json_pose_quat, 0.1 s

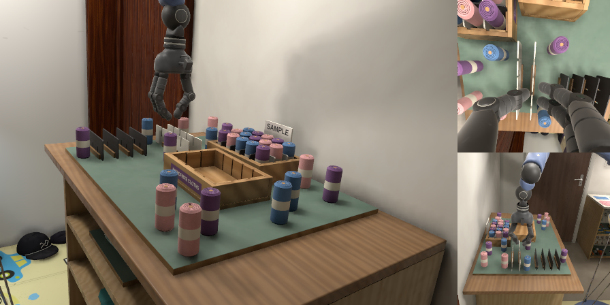R 642 184 129, -1 -1 -100, -95 -32 1, 14, tips 0 -19 177, 15 17 178, -15 17 178. Base. Camera 479 -918 339, 29 92 -28, 96 -28 8
{"arm": {"position": [0.642, 0.184, 0.129], "rotation": [0.005, 0.812, -0.584, 0.000], "gripper": 0.014, "thumb": [0.000, -0.019, 0.177], "index": [0.015, 0.017, 0.178], "middle": [-0.015, 0.017, 0.178]}, "base": [0.000, 0.000, 0.000]}

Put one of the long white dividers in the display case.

{"arm": {"position": [0.643, 0.184, 0.114], "rotation": [0.003, 0.812, -0.584, 0.000], "thumb": [0.000, -0.019, 0.176]}}
